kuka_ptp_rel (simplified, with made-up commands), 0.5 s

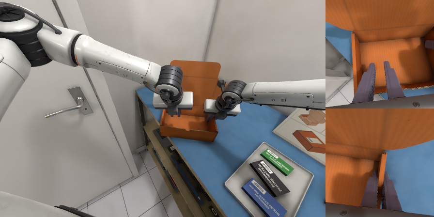R joints 106 17 -126 81 -92 48 60, 621 -97 883, 40 5 -91, 13 -99 0, 9. L joints 113 24 -115 108 -104 65 97, 532 74 960, 48 -2 -88, 14 -99 10, 20. Torso joints 356. Base. Camera 150 23 1332, 72 21 -67, 28 -96 0

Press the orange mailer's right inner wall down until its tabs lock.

R: PTP_REL {A1 0.85, A2 2.12, A3 0.78, A4 6.25, A5 -4.27, A6 1.98, A7 7.06}
R: GRIP(0.0)
L: PTP_REL {A1 -2.53, A2 -9.88, A3 2.48, A4 8.16, A5 -16.45, A6 0.83, A7 26.56}
L: GRIP(0.0)
